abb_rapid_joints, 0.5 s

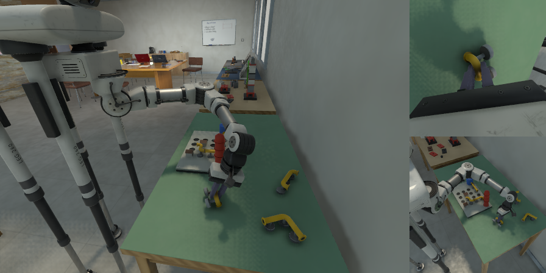R joints -31 89 101 102 73 84 12, 635 -178 37, -36 -6 -93, -92 -17 36, 15. Torso joints 628. Base. Camera 664 -664 538, -11 87 -47, 99 10 -3
MoveAbsJ [-31.3,88.6,100.9,101.7,72.6,84.0,12.0], vmax, fine, tool0;
g_MoveTo 15.0;
Set_torso [627.5];
Set_base [0.0,0.0,0.0];

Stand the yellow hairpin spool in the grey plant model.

MoveAbsJ [-25.8,98.9,104.5,120.3,102.8,76.7,-17.0], vmax, fine, tool0;
g_MoveTo 0.0;
Set_torso [630.7];
Set_base [-0.1,0.0,0.0];
